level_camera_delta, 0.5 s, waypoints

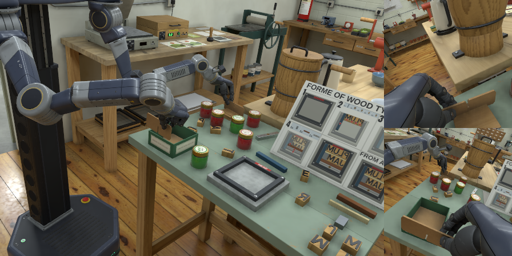R -35 469 917, -17 93 32, 70 -11 70, 0, tips 15 39 124, 24 53 125, 6 52 125, -10 42 56, -22 41 51. L 229 563 1396, 31 93 -19, -73 11 -67, 0, tips 15 -39 124, 24 -52 126, 7 -52 125, -10 -40 61, -21 -40 55. Base. Camera 615, 5 46 89, 100 -10 0

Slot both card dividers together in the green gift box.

R500500500t501514495i498493497m500493497r499500501l501499501 L500488500t502486495i498508497m499506497r500499496l499499497 B500500500
